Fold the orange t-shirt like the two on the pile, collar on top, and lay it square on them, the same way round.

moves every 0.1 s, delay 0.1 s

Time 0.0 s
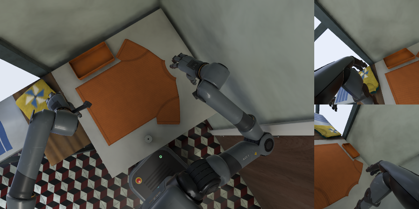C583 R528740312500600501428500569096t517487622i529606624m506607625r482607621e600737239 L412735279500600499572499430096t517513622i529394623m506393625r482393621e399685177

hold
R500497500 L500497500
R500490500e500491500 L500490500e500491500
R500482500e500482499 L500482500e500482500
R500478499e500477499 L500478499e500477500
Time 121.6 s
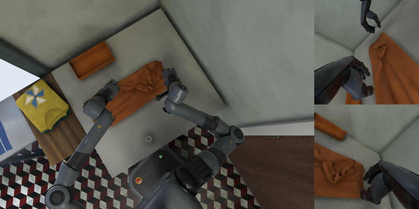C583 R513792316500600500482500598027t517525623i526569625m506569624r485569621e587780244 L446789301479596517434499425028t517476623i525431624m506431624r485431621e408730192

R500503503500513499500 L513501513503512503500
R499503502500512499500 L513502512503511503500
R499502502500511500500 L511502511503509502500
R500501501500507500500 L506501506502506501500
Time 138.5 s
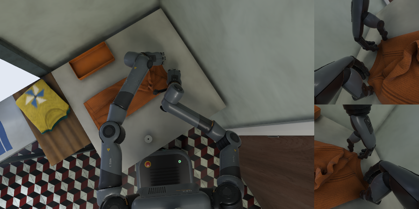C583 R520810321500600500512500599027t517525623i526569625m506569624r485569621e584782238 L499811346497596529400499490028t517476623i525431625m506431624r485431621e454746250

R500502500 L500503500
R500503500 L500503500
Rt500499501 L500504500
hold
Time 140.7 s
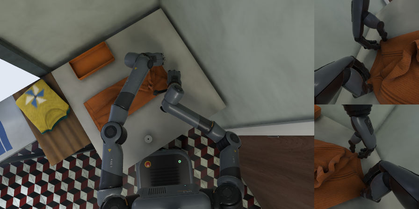C583 R520811321500600500511500599016t516529624i525560625m506563624r486561621e584782238 L499812346497596529400500490016t517470624i525436625m506439625r486441621e455746250

Rt500506499i499493499m500495500r500495500 Lt500496500m500505500r501506500
Rt500506499i499493499m500495500r500495500 Lt500496500i500505500m500505500r501506499
Rt500506500i499494500m500495500r500495500 Lt500495500i500505500m500505500r501506499
Ri500495499m500495500r500495500 Lt500495500i500505500m500505500r500505500
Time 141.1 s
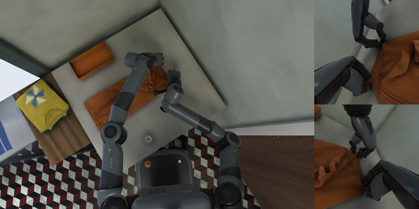C583 R520811321500600500511500599004t516534624i524553625m506557625r487555621e584782238 L499812346497596529400500490006t517466624i525441625m506445625r487448621e455746250

Ri500495499m500495500r500495500 Lt500495500i499505500m500505500
Rt501500499m500495500r500495500 Lt500495500i499506500m500505500
Rm500494499 Lt500495500i499506500
Rt502513497i500495498m500497498 Lt500494499i500501499
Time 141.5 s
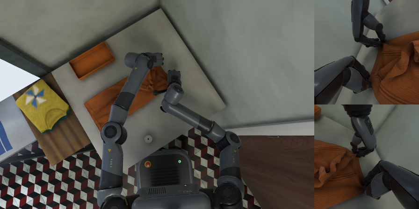C583 R520811321500600500511500599000t516534624i524550625m506552625r487549621e584782238 L499812346497596529400500490000t517462624i524446626m506451625r487452621e455746250

R500504501t503528490i499487494m500494496 Lt500492499i500500499
Rt506541480i498479489m500491493 Lt501488496i499508497m500503498
Rt507542477i498476487m500489493 Lt504473489i499518493m500508496
Lt506460478i498526487m500512493
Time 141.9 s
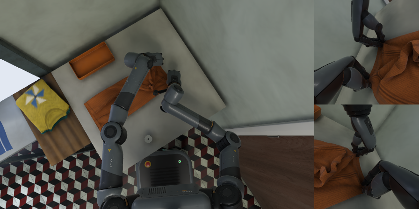C583 R519811321500600500511500599000t515537624i524551625m506551624r487548621e584782238 L499812346497596529400500490000t516461625i524448625m506452625r487452621e455746250

Lt508457475i498527486m500511493
R501505501
Lt508459476
hold
Rm500488494
hold
hold
hold
hold
R501504501
hold
hold
hold
R501505501
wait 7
R497497499500500501500 L494499499
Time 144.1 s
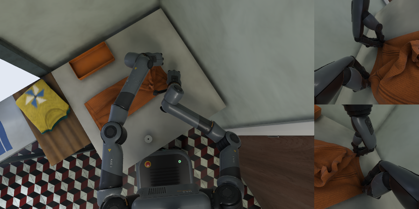C583 R519811321500600500511500599000t515538623i524550625m506552624r487548621e584782238 L499812346497596529400500490000t515459624i524448625m506453624r487452621e455746250

R492490496500499502500 L490492496499500500500
R488483493500499502500t508540478 L488485494
R488479491500499502500 L489480492499500500500
R488478491500498503500 L488479491
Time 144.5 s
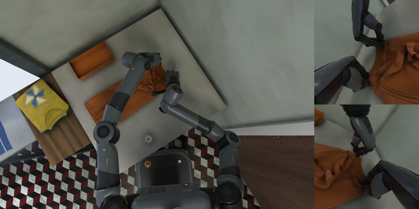C583 R517807319498600500511500599000t514539623i524550625m506552624r487548621e583782238 L496809345497596528400500490000t514457623i524449625m506452625r487452621e446745249

R487478491500498503500 L489480490499500499500
R485477491500498503500 L485480490498500499500
R484478491500498503500 L484479491t509463478m500514492
R490486494 L491486494
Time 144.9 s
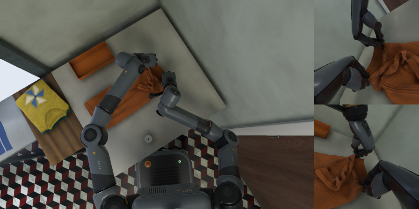C583 R510797315493600500508500600000t514539623i524550625m506552624r487548621e580781240 L490800341497596527400500490000t513455622i524449625m506450626r487452621e434742247

R497495497
L501500500
hold
hold
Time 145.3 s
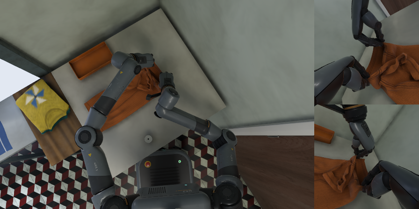C583 R508793314492600500507500600000t514539623i524550625m506552624r487548621e579781240 L488796339497596526400500490000t513455622i524449625m506450626r487452621e431741246

hold
hold
R500500500 L499500500
hold
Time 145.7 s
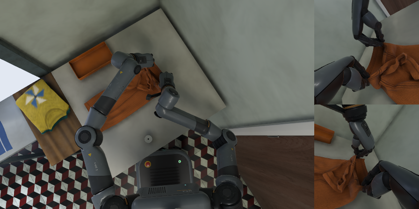C583 R508794314492600500507500600000t514539623i524550625m506552624r487548621e579781240 L487796339497596526400500490000t513455622i524449625m506449626r487452621e431741246

hold
hold
hold
R492486493500499501500 L494486495e490489498
